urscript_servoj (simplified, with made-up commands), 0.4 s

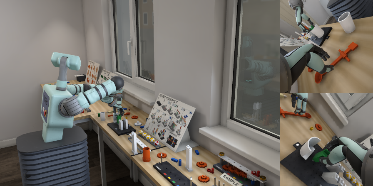R joints 123 29 -106 107 85 -76 134, 490 47 88, -1 0 -100, 100 6 -1, 21, tips 12 23 105, 19 57 104, 3 57 104. L joints 75 54 -56 56 150 -107 -61, 585 268 41, 0 0 -100, 31 95 0, 25, tips 12 -20 104, 18 -58 105, 3 -58 105. Torso joints 169. Base. Camera -231 -1771 816, 43 86 -27, 89 -46 -3
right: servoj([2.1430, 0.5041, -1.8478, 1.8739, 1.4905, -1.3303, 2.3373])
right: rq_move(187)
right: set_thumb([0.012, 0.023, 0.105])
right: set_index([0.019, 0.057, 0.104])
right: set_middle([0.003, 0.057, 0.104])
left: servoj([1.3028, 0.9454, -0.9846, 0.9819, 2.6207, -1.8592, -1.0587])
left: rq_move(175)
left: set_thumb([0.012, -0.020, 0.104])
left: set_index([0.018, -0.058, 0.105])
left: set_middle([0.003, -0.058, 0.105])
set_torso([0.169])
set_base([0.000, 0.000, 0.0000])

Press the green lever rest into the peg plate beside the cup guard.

right: servoj([2.1466, 0.4780, -1.8549, 1.8397, 1.5515, -1.3497, 2.3573])
right: rq_move(233)
right: set_thumb([0.012, 0.036, 0.102])
right: set_index([0.019, 0.052, 0.103])
right: set_middle([0.003, 0.052, 0.102])
left: rq_move(174)
left: set_thumb([0.013, -0.020, 0.104])
set_base([0.000, 0.000, 0.0001])
